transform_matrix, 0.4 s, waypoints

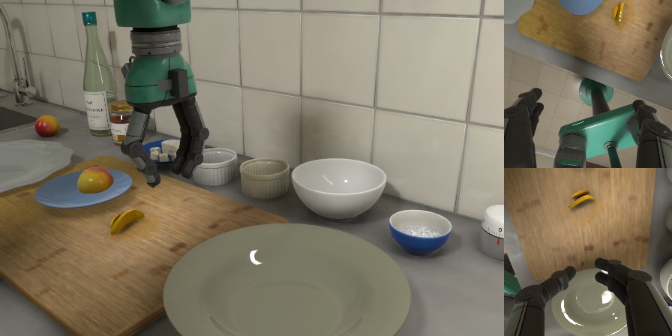R 513 -291 140, 0 0 -100, 70 -72 0, 27, tips 0 -27 146, 12 18 147, -12 18 147. L 435 -31 250, 0 0 -100, -40 -91 0, 126, tips 0 75 145, 12 -74 147, -12 -74 147. Camera -93 -395 377, 93 -1 -37, -2 -100 -3
right matrix: 0.718 0.696 -0.002 0.513 0.696 -0.718 -0.004 -0.291 -0.004 0.001 -1.000 0.140; gripper: 0.027; thumb: 0.000 -0.027 0.146; index: 0.012 0.018 0.147; middle: -0.012 0.018 0.147
left matrix: 0.915 -0.404 0.001 0.435 -0.404 -0.915 0.001 -0.031 0.001 -0.001 -1.000 0.250; gripper: 0.126; thumb: 0.000 0.075 0.145; index: 0.012 -0.074 0.147; middle: -0.012 -0.074 0.147

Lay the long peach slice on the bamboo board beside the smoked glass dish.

right matrix: 0.977 0.214 0.001 0.541 0.214 -0.977 0.003 -0.237 0.002 -0.003 -1.000 0.105; gripper: 0.008; thumb: 0.000 -0.018 0.145; index: 0.012 0.015 0.146; middle: -0.012 0.015 0.146
left matrix: 0.915 -0.404 0.000 0.435 -0.404 -0.915 0.000 -0.031 0.000 0.000 -1.000 0.250
